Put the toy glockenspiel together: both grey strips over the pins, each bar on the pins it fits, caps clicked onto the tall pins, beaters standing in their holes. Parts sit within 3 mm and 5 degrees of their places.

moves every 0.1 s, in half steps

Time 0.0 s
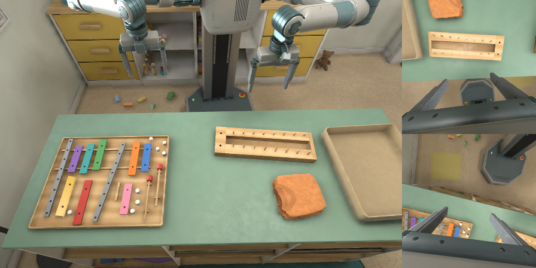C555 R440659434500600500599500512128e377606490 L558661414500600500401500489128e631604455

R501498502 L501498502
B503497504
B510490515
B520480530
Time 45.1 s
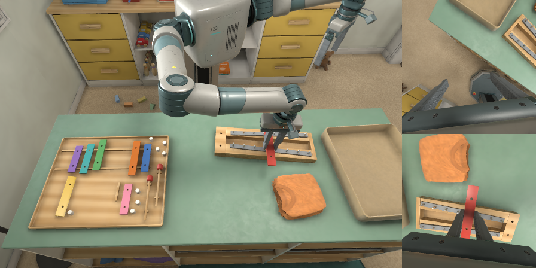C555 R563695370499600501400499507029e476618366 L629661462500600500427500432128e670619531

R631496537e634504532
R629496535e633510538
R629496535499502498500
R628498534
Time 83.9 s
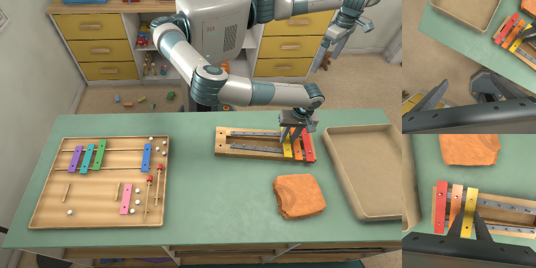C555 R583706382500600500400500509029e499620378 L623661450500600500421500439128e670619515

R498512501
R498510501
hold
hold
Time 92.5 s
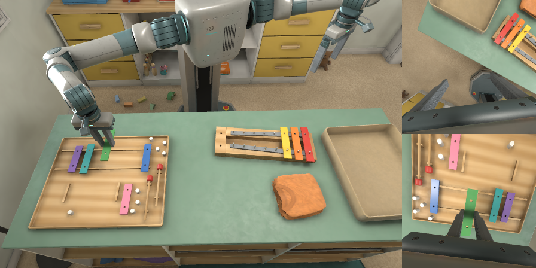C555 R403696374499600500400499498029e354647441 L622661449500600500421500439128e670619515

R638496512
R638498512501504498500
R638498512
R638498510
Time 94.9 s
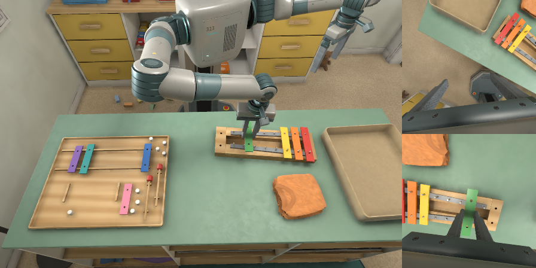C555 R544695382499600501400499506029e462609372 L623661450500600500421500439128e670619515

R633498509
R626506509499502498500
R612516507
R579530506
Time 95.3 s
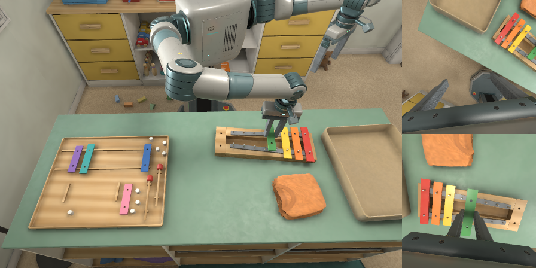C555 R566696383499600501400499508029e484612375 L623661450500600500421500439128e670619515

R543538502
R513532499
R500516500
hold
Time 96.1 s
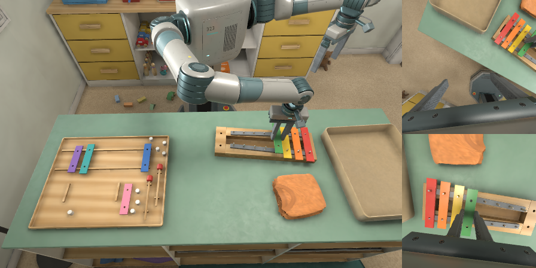C555 R572701384500600500400500507029e489615375 L623661450500600500421500439128e670619515

R494498498
hold
hold
R496498501
hold
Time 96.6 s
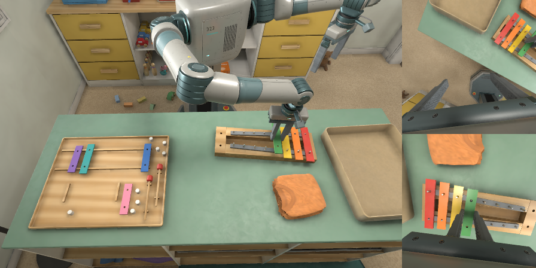C555 R572701383500600500400500508029e489615375 L623661450500600500421500439128e670619515

hold
R498500501
R498504501
R498508501
R498510501
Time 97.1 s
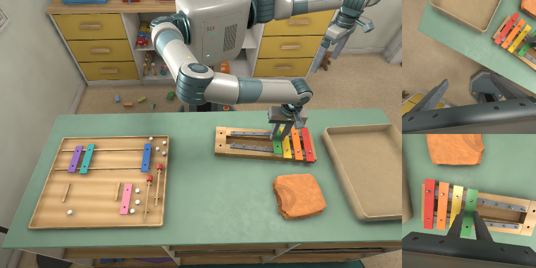C555 R572702383500600500400500508029e489616375 L623661450500600500421500439128e670619515

R498510501
R498510501
R498512501
R498512501
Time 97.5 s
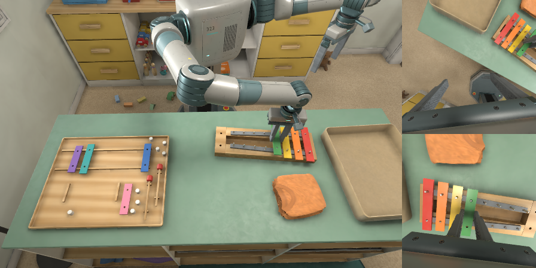C555 R572704383500600500400500508029e489617375 L623661450500600500421500439128e670619515

R498512501
R498510501
R498510501
R498510501
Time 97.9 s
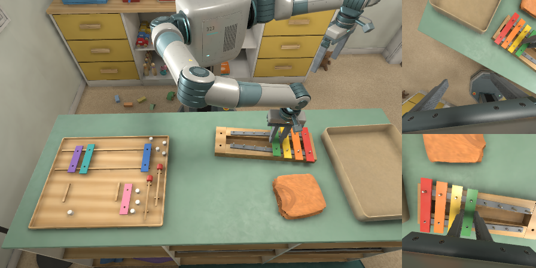C555 R572707383500600500400500508029e490619375 L623661450500600500421500439128e670619515

R498508501
hold
hold
hold
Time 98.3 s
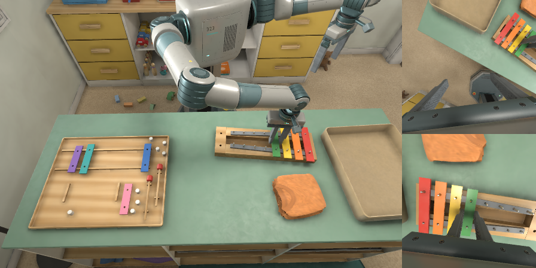C555 R572708383500600500400500508029e490619375 L623661450500600500421500439128e670619515

R498498501500500500510
R498498501500500500503
R498494501
R498478501
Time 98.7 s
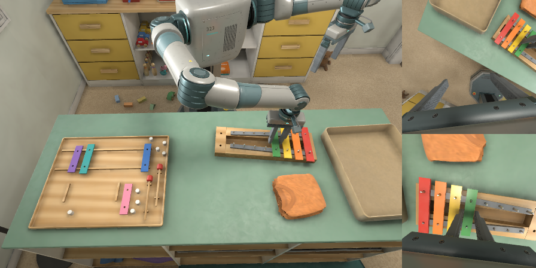C555 R572708383500600500400500508032e490619375 L623661450500600500421500439128e670619515

R494456500e495472505
R470436498
R439428495500498500500
R402446493
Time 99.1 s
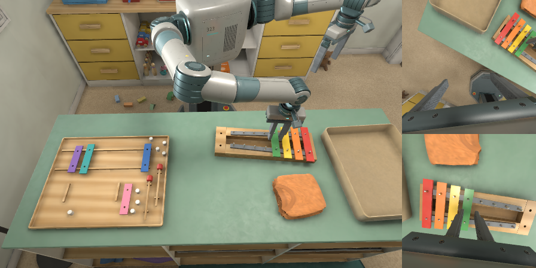C555 R568699383500600500400500508032e485613375 L623661450500600500421500439128e670619515

R376472492500498500506
R362492490500498500500
R357500491
R357502491
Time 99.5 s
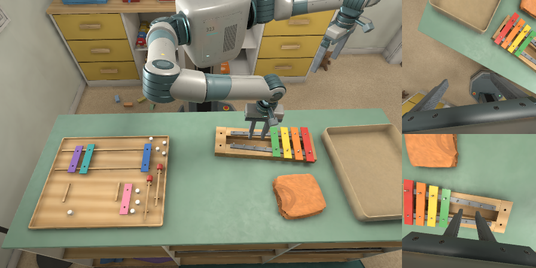C555 R546696381500600499400500507038e463610372 L623661450500600500421500439128e670619515

R357502491502498501500e363498500
R355502490e362500509
R355500490e363508515
R355500490499498502500e359514522
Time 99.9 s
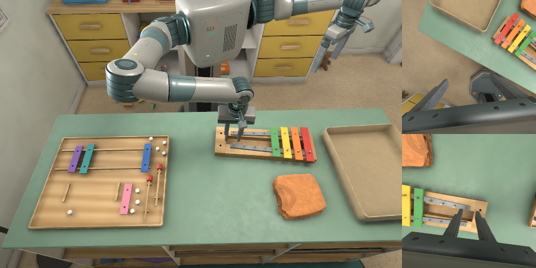C555 R522697379501600500400501506038e439610373 L623661450500600500421500439128e670619515

R357500491e358516530
R357502491499498502500e362518540
R357502491501498502500e362522548
R357500491e361528556
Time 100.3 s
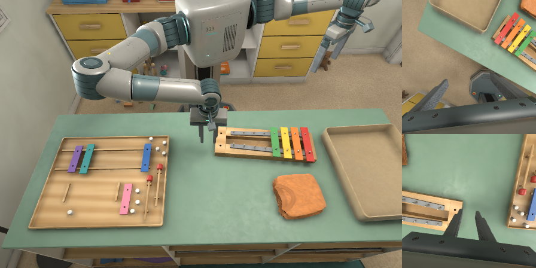C555 R497697378501600500400501505038e414613379 L623661450500600500421500439128e670619515

R357500491501498502500e365534564
R359500491500498500500e371536574
R360500489e373540582
R359502491499498502500e382544587
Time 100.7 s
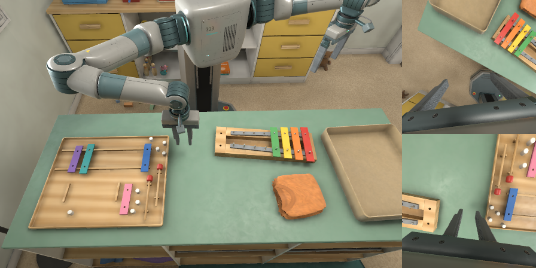C555 R473697376501600500400501503038e390619392 L623661450500600500421500439128e670619515

R359502491499498502500e391550592
R359502491e400550596
R358500489499498502500
R358500489499498502500
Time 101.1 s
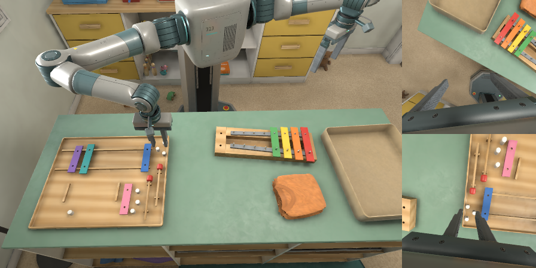C555 R449698374501600500400501502038e371628409 L622661450500600500421500439128e670619515

R359500491
R359500491499498502500
R359500491
R358500489499498502500
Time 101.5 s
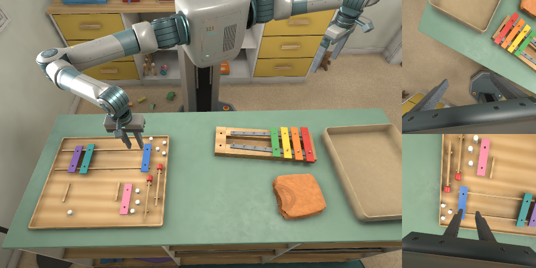C555 R425698372501600500400501501038e359639427 L622660450500600500421500439128e670619515

R358500489499498502500
R358500489e473542571
R360500489499498502500e481542561
R360500489e485536554
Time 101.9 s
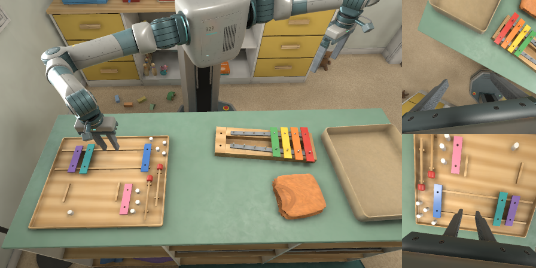C555 R400698370501600500400501500038e354647440 L622661450500600500421500439128e670619515

R362502490499498502500e490530543
R368514489
R384528490499498504500
R421542492
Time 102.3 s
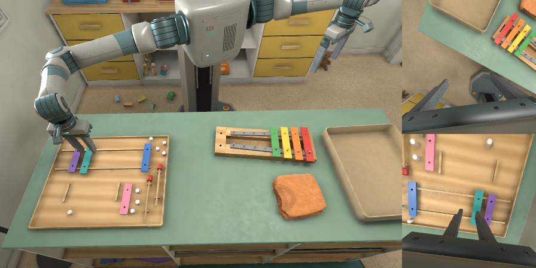C555 R377701369501600500400501499038e352651448 L622660450500600500421500439128e670619515

R457546496
R486532498
hold
hold
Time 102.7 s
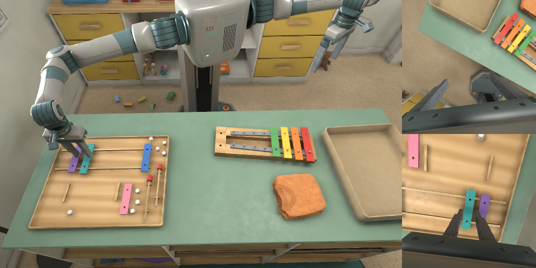C555 R372708368500600500400500498038e352652450 L622661449500600500421500439128e670619515

hold
R501498502
hold
R503498503
R505498504
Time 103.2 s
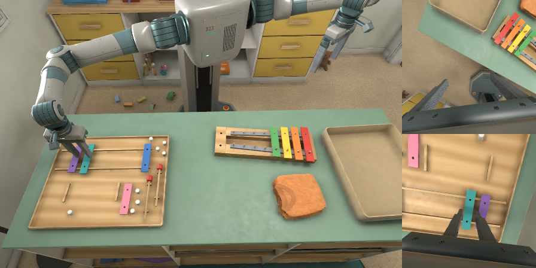C555 R372708368500600500400500498038e352652450 L622661449500600500421500439128e670619515

hold
hold
hold
R499512502e500506500
R499528502501500498500e501512502
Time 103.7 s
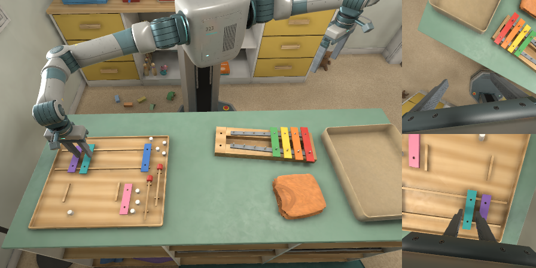C555 R373708368500600500400500498038e352652450 L622661450500600500421500439128e670619515

R499540504e501512502
R499538502e501506502
R499528502e499500502
R501512502
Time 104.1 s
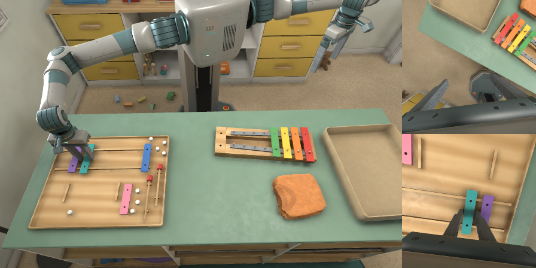C555 R372714368501600500400501498038e352653450 L622660449500600500421500439128e670619515

hold
hold
hold
R499498502500500500485
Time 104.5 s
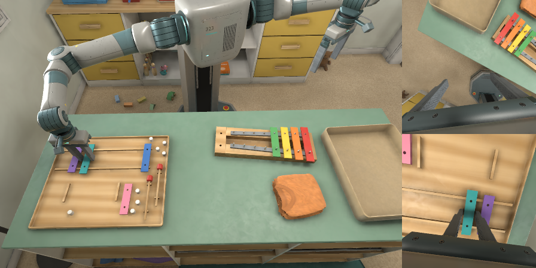C555 R372715368501600500400501498038e352653451 L622660450500600500421500439128e670619515

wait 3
R501498502500500500492
hold
hold
R501478502
R501454502
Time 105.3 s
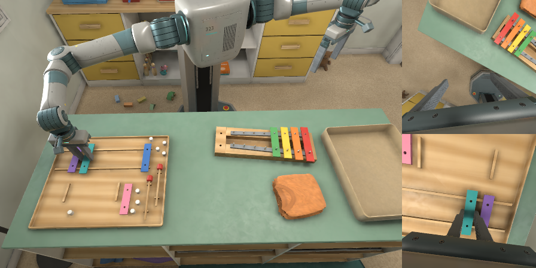C555 R372714368501600500400501498029e352653451 L622661449500600500421500439128e670619515

R510424501
R522406502e503490482
R552410507e506490471
R585428510
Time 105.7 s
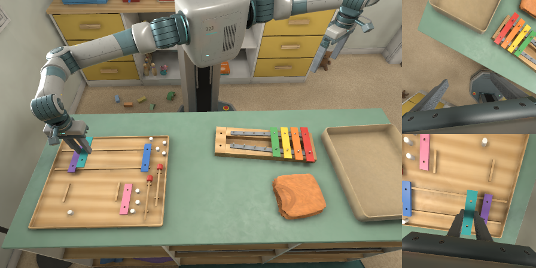C555 R378700369501600500400501498029e352652448 L622660450500600500421500439128e670619515

R615456512500502500500
R629478514
R637492516
R639496517501502498500
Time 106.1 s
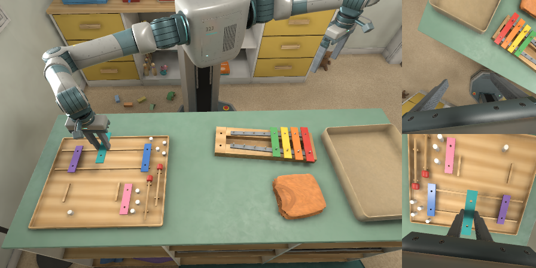C555 R396696370500600500400500499029e354647441 L622661449500600500421500439128e670619515

R639498517
R639498515501502498500
R639498515501502498500
R639498515501502498500
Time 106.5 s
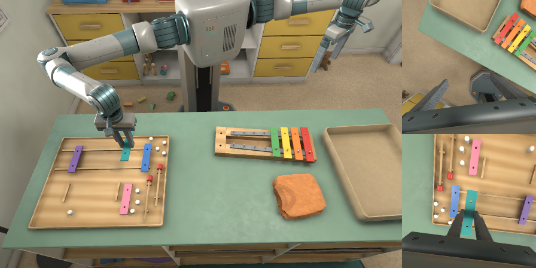C555 R423696372500600500400500501029e358640429 L622661449500600500421500439128e670619515

R639498515501502498500
R639498515501502498500e563442402
R639498515501504498500e575434399
R639496515
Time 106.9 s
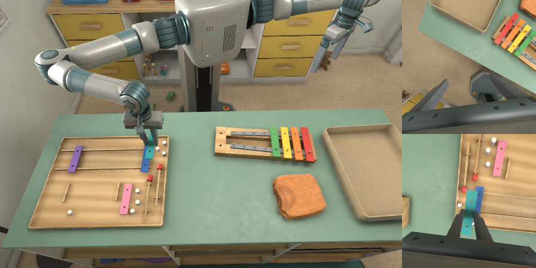C555 R446696375499600500400499502029e368630413 L622661449500600500421500439128e670619515

R639496515
R639496515501502498500
R639496515
R639496515501502498500e621450410
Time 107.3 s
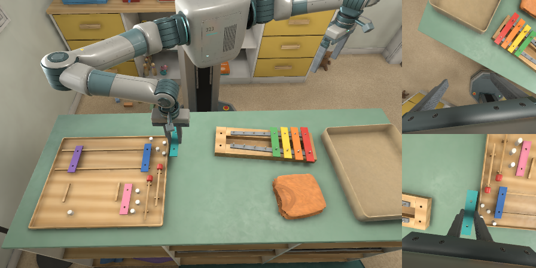C555 R467695376499600500400499503029e385620396 L622661449500600500421500439128e670619515

R639498515
R639498515499502498500
R639498515499502498500
R639496515501504498500e640472440
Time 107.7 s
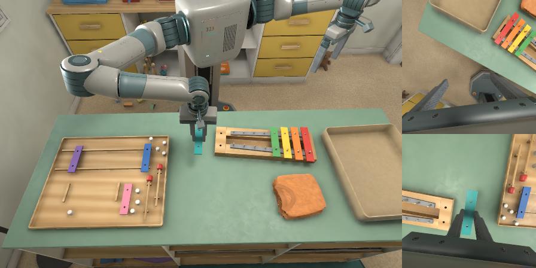C555 R494695379500600500400500504029e408613382 L623661450500600500421500439128e670619515

R637496514e643474449
R637496514e641476459
R637496514499502498500
R635496514
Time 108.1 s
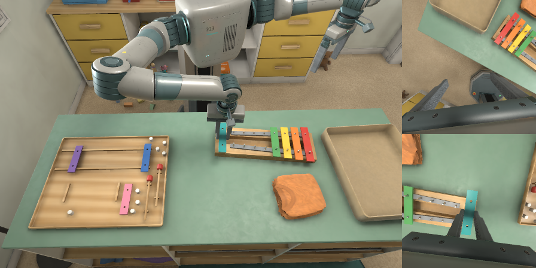C555 R518695381500600500400500506029e432609374 L623661450500600500421500439128e670619515

R635496514
R635496514499502498500
R635498514
R634498513e636500505
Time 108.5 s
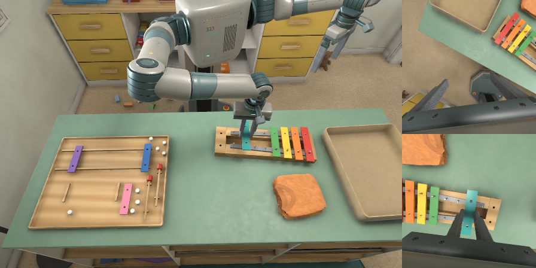C555 R542694383500600500400500507029e456608372 L623661450500600500421500439128e670619515

R627506513501502498500
R615516512
R581532508
R545540504
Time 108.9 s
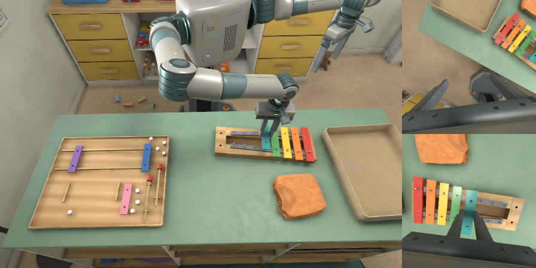C555 R560698385500600501400500508029e477610373 L623661450500600500421500439128e670619515

R514532502
hold
hold
hold
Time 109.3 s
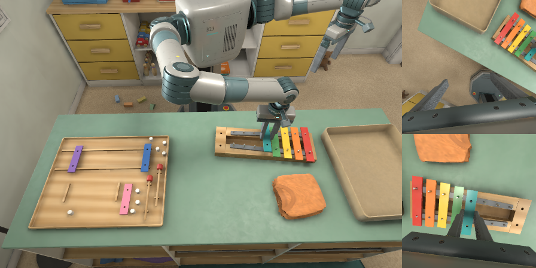C555 R561701385501600500400500508029e479613373 L623661450500600500421500439128e670619515

hold
hold
hold
R494498500
R494498498
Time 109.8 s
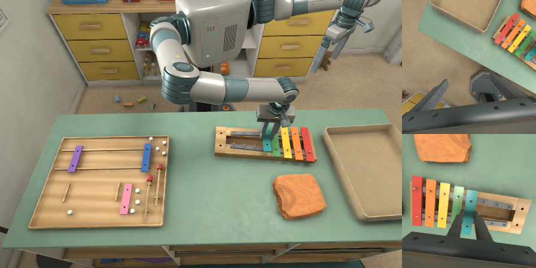C555 R561701385500600500400500508029e479613373 L623661450500600500421500439128e670619515

R494498498
hold
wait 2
R498502501500502500500
R498506501
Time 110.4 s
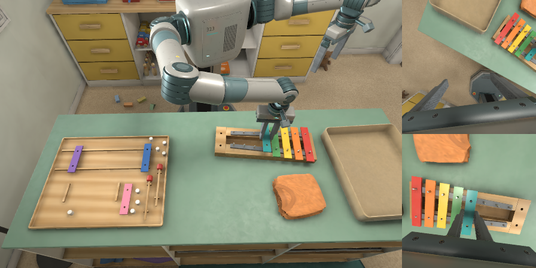C555 R561701384500600500400500508029e479613373 L623661450500600500421500439128e670619515

R498510501
R498510501
R498510501
R498510501
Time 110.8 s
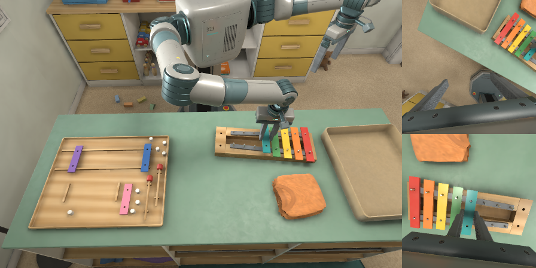C555 R561703384500600500400500509029e479614373 L623661450500600500421500439128e670619515

R498512501
R498512501
R498512501
R498510501
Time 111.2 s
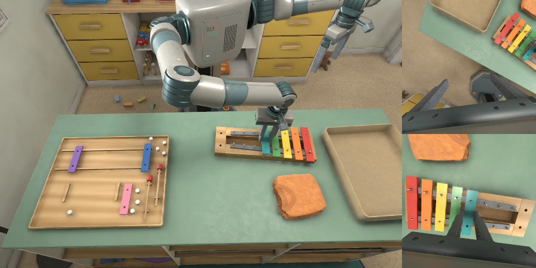C555 R561706384500600500400500509029e479616372 L623661450500600500421500439128e670619515

R498510501
R498510501
hold
hold
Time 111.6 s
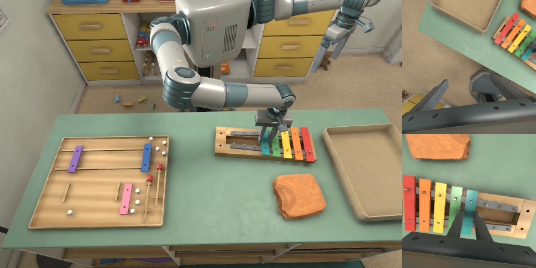C555 R561708384500600500400500509029e480617372 L623661450500600500421500439128e670619515

R498500501
hold
hold
R498498499498500499510
R498498499498500499503
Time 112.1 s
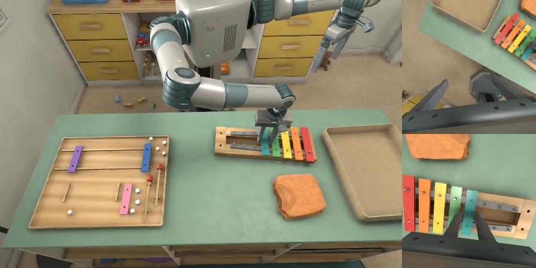C555 R561708384500600500400500509039e480617372 L623661450500600500421500439128e670619515

R498496501
R498478501500500500500
R494458500
R472436496
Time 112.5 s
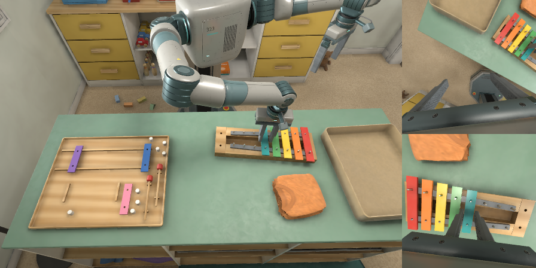C555 R561704384500600500400500509032e479615373 L623661450500600500421500439128e670619515

R443430494500500500506
R405446490500498500500
R379470486e384478492
R361492485502496501500e371494492
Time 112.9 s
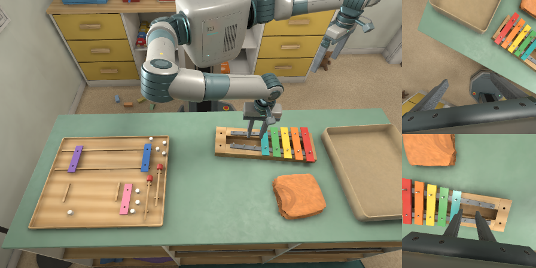C555 R545696382501600499400501508038e465609372 L623661450500600500421500439128e670619515

R357500482e365498499
R357502484502496501500
R357502484499496502500
R359502485499496502500
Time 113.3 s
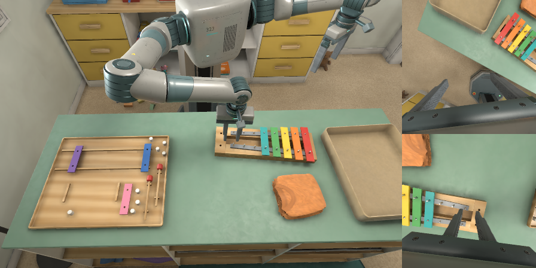C555 R521696379501600500400501506038e440610372 L623661450500600500421500439128e670619515

R359502485499496502500
R357504484e363518536
R357502484499496502500e363522544
R357502484e364522553
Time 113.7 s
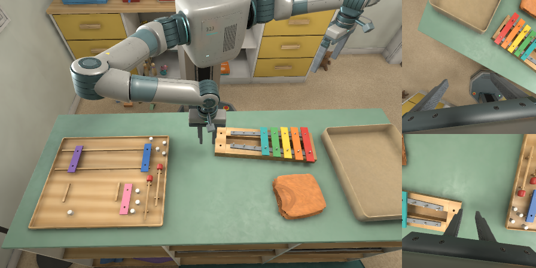C555 R496697377501600499400501503038e416613378 L623661450500600500421500439128e670619515

R359502485501496502500e367532560
R359502483e368536569
R359502483500496500500e376538577
R359502485
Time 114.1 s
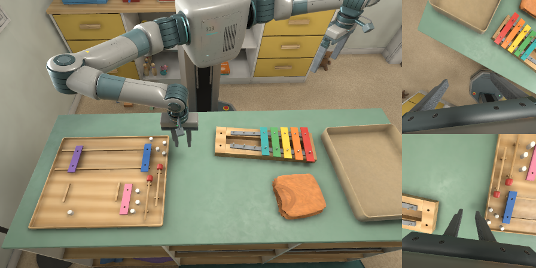C555 R472698373501600500400501501038e392619390 L623661450500600500421500439128e670619515

R359502485499496502500
R359502485
R361504483499496502500
R369516486
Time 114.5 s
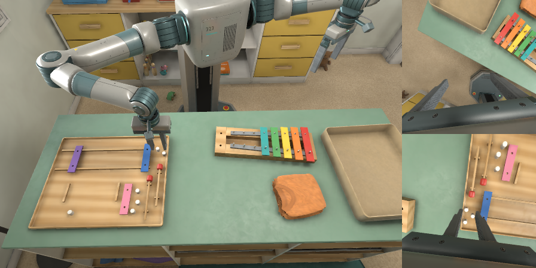C555 R451698371501600500400501500038e373627406 L622661450500600500421500439128e670619515

R383530488499496502500
R417544491
R455548496
R484536498
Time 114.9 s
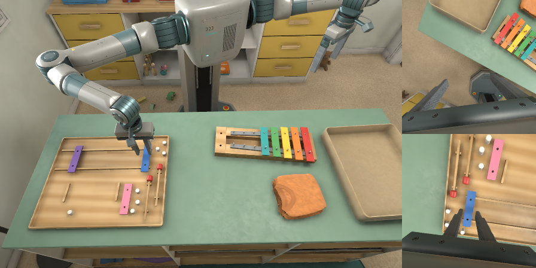C555 R435705369501600500400501498038e365635417 L622660450500600500421500439128e670619515

hold
hold
hold
hold
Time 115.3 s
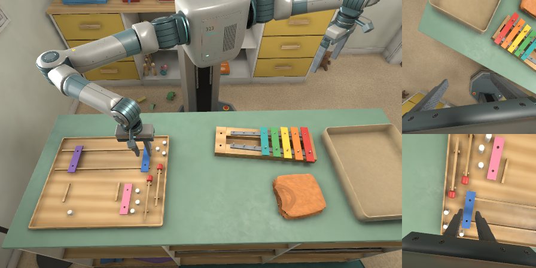C555 R434707369500600500400500498038e365635417 L622661450500600500421500439128e670619515

R501498502
R503498503
R505498504
hold
hold
